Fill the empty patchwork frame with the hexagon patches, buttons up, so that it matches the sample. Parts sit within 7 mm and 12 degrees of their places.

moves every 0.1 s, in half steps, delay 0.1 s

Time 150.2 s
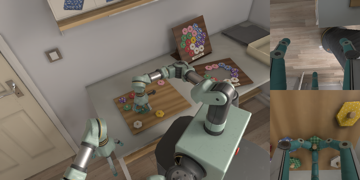C544 R478739445500600500490500401023t500481632i517510633m483510633e542687474 L440705350500600500562500579142t500582647i571459647m429459647e423664285

hold
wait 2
Rt500505501i495498500m504497500
hold
Rt500505500i495498500m504497500
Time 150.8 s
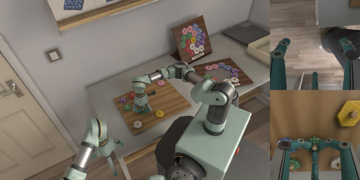C544 R478740445500600500490500401022t500482632i517509633m484509633e542688474 L440705350500600500562500579142t500582647i571459647m429459647e423664285

Rt500504500i495497500m504498500
Rt500504500i495497500m504498500
Rt500499500i495497500m501500500
Rt500501499i498498498m502499498
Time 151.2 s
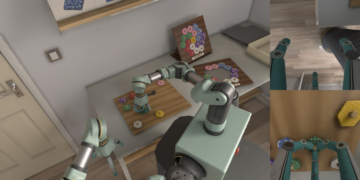C544 R478740445500600500490500401010t500487633i511506633m488507633e542688474 L440705350500600500562500579142t500582647i571459647m429459647e423664285

Rt500505496i494496494m506496495
Rt500507496i493496494m508495494
hold
R503490500t500505497
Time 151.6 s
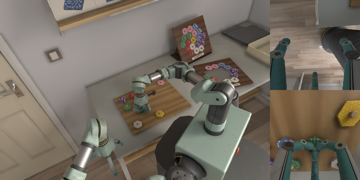C544 R478740445500600500490500401008t500488632i509505632m489506632e542688474 L440705350500600500562500579142t500582647i571459647m429459647e423664285

R503474500
R511458506500498500500
R527444515
R555446532500496500500
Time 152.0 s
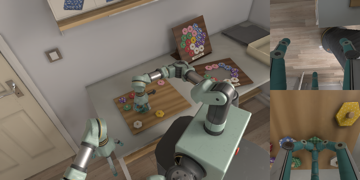C544 R479737445500600500490500401008t500488632i509505632m489506632e542686474 L440705350500600500562500579142t500582647i571459647m429459647e423664285

R584454552500494500500
R609470566500492500500
R625482575500492500500
R634492581500492500500
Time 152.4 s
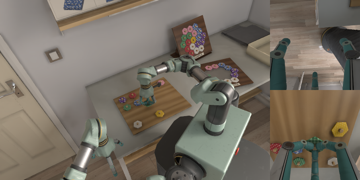C544 R490729452500600500493500400008t500488632i509505632m489506632e555680479 L440705350500600500562500579142t500582647i571459647m429459647e423664285

R638496582500492500500
R638498582500490500500
R638498582499490499500
R638498582499490499500
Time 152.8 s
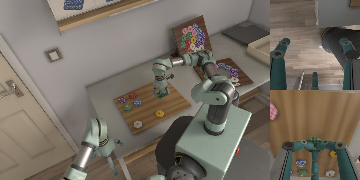C544 R512729466499600500498500400008t500488632i509505632m489506632e581678483 L441705350500600500562500579142t500582647i571459647m429459647e423664285

R638498582500492500500
R636498581501492499500
R636498581501492499500
R636498581501490499500
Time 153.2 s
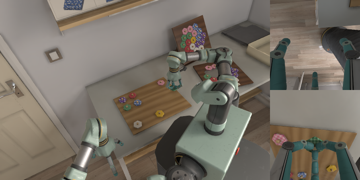C544 R535729481499600500503500400008t500488632i509505632m489506632e606675479 L441705350500600500562500579142t500582647i571459647m429459647e423664285

R638498582500490500500
R636498581500490500500
R636498581501492499500
R636496581501492499500
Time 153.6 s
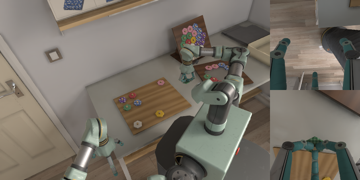C544 R558729495500600499509499400008t500488632i509505632m489506632e625673471 L441705350500600500562500579142t500582647i571459647m429459647e423664285

R636496581501492499500
R635500580501490499500
R629504577501490499500i494497496m506494496
R617512570
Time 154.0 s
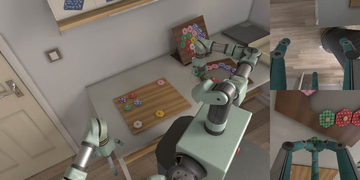C544 R581729509500600499513499401008t500488632i509505632m489506632e635671464 L441705351500600500562500579142t500582647i571459647m429459647e423664285

R599520559500494500500
R575524543503494500500
R551522528
R528514514m508495494
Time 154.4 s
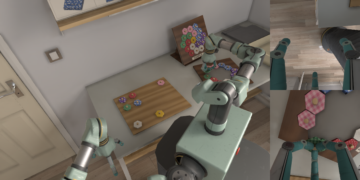C544 R599732520500600499517499402008t500488632i509506632m488505632e638670462 L441705351500600500562500579142t500582647i571459647m429459647e423664285

hold
Rt500506496i494496495
hold
R500496497i493495495
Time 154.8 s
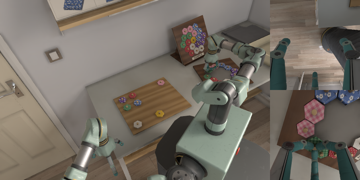C544 R602735522500600500519500402008t500488632i509506632m489505632e638670461 L441705351500600500562500579142t500582647i571459647m429459647e423664285

Rm509495494
hold
hold
hold
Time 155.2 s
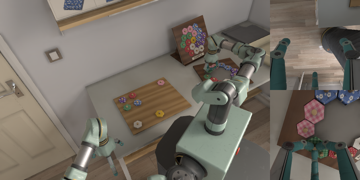C544 R602735522500600500519500402008t500488632i509506632m489506632e638670461 L441705351500600500562500579142t500582647i571459647m429459647e423664285

R496496496
hold
hold
R500496497
hold
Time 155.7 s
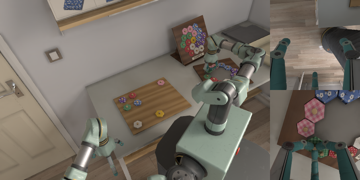C544 R602735522500600500519500402008t500488632i509506632m489506632e638670461 L441705351500600500562500579142t500582647i571459647m429459647e423664285

hold
R501504496500492500500
R501512496500486500500
R499518496500486500500
R500520497
R500518497
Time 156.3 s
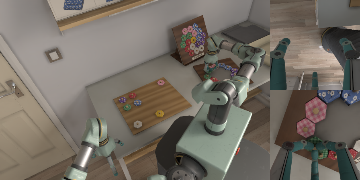C544 R602736522500600500524500403008t500488632i509506632m489506632e638670461 L441705351500600500562500579142t500582647i571459647m429459647e423664285

R500514497
R499510499
R496508499
hold
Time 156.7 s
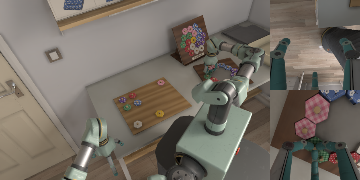C544 R602740522500600500525500403008t500488632i509506632m489506632e638670462 L441705351500600500562500579142t500582647i571459647m429459647e423664285

hold
Rt500507495i492494494m509494493
Ri491494493m510494493
hold
hold
R500496497
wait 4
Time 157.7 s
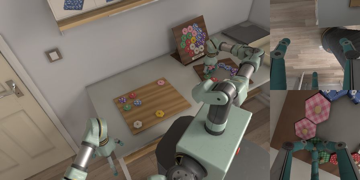C544 R602740522500600500525500403008t500488632i509505632m489506632e637670462 L441705351500600500562500579142t500582647i571459647m429459647e423664285

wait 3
Rt500505497i494495496m507496495
R499498499t500502499i498499499m502499499
R496498499t500499500i501500500m499500500
Rt500498500i502501500m498501500
Rt500496500i503502500m497501500
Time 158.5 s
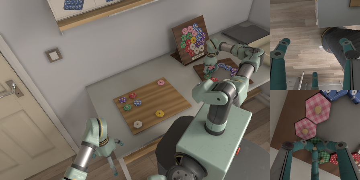C544 R602740522500600500525500403010t500487632i511506633m488506632e637670462 L441705350500600500562500579142t500582647i571459647m429459647e423664285

Rt500495500i504502500m496502500
Rt500495500i506503499m496503500
Ri505503499
Ri503502500m498502500
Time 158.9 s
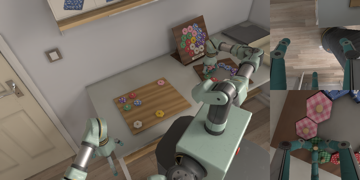C544 R601741522500600500525500403021t500481632i516509632m484509632e637670462 L441705351500600500562500579142t500582647i571459647m429459647e423664285

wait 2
Ri499500500
R501494499
R501492499
R500488497
R500478497
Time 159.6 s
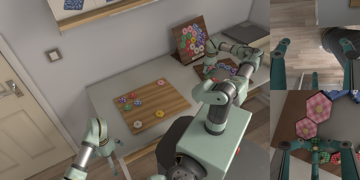C544 R601740522500600500525500403024t500480632i517510632m483510632e637670462 L441705351500600500562500579142t500582647i571459647m429459647e423664285

R496468496
R479452487
R456444476
R421448461500502500500
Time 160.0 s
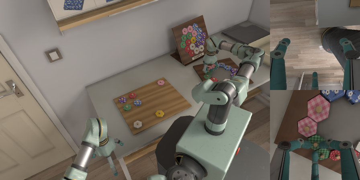C544 R600736522500600500525500403024t500480632i517510632m483510632e637670462 L441705351500600500562500579142t500582647i571459647m429459647e423664285

R392460450500504500500
R369476439
R358488433500504500500
R352494430499504501500
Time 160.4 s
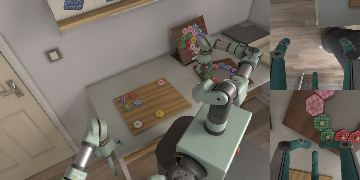C544 R585729515500600501524501403024t500480632i517510632m483510632e634670464 L441705350500600500562500579142t500582647i571459647m429459647e423664285

R351498429499504501500
R351496429499504501500
R351496429500504500500
R350496430500504500500e386522550
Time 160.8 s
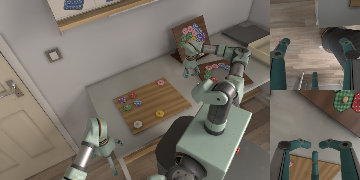C544 R560729503500600500522500402024t500480632i517510632m483510632e623674472 L441705351500600500562500579142t500582647i571459647m429459647e423664285

R350498430500504500500e376520546
R351498429500504500500e367514541
R352496430500504500500e364518532
R352496430500504500500
